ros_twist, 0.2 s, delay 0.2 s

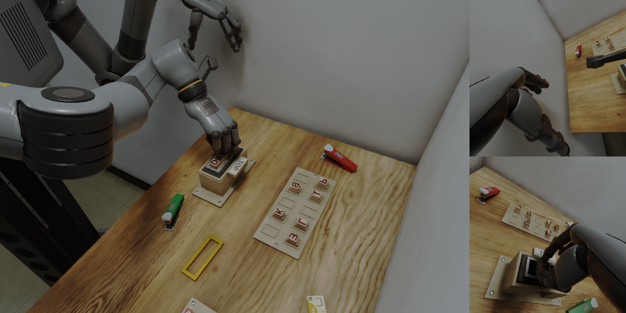R 495 40 94, 6 -2 -100, 73 -68 6, 6, tips 16 30 123, 25 60 124, 6 44 64, -14 42 57. L 444 274 231, 0 0 -100, -100 0 0, 96, tips 17 13 122, 29 -106 123, 6 -107 125, -18 -107 121. Base. Camera 611 -489 605, -13 70 -71, 99 11 -6

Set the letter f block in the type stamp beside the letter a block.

right_twist: {linear: {x: 0.000, y: -0.001, z: 0.009}, angular: {x: 0.00, y: 0.00, z: 0.00}}
right_gripper: {position: 0.009}
right_thumb: {thumb_x: 0.000, thumb_y: -0.009, thumb_z: -0.001}
right_index: {index_x: 0.001, index_y: 0.008, index_z: -0.003}
right_middle: {middle_x: 0.000, middle_y: 0.000, middle_z: 0.000}
right_ring: {ring_x: 0.000, ring_y: 0.000, ring_z: 0.000}
left_twist: {linear: {x: 0.000, y: 0.000, z: 0.000}, angular: {x: 0.00, y: 0.00, z: 0.00}}
left_gripper: {position: 0.096}
left_thumb: {thumb_x: 0.000, thumb_y: 0.000, thumb_z: 0.000}
left_index: {index_x: 0.000, index_y: 0.000, index_z: 0.000}
left_middle: {middle_x: 0.000, middle_y: 0.000, middle_z: 0.000}
left_ring: {ring_x: 0.000, ring_y: 0.000, ring_z: 0.000}
cmd_vel: {linear: {x: 0.000, y: 0.000}, angular: {z: 0.00}}
